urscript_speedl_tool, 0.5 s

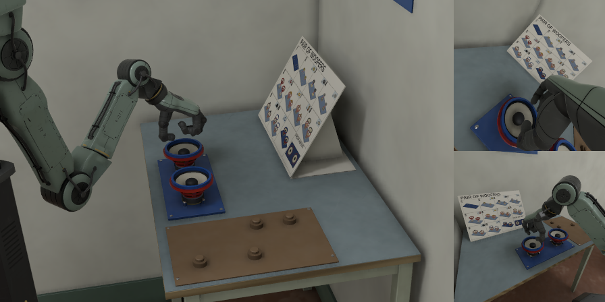R -164 896 1735, 0 100 0, 93 0 38, 26, tips 22 25 129, 22 88 130, 8 52 89, -13 48 80. Base. Camera 999, -2 48 88, 100 5 0

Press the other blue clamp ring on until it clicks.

speedl(in_tool([0.004, 0.010, -0.054, 0.00, 0.00, 0.00]), a=5)
rq_move(174)
set_thumb([-0.006, -0.016, 0.020])
set_index([-0.004, 0.015, 0.020])
set_middle([0.000, 0.000, 0.000])
set_ring([0.000, 0.000, 0.000])
set_base([0.000, 0.000, 0.000])
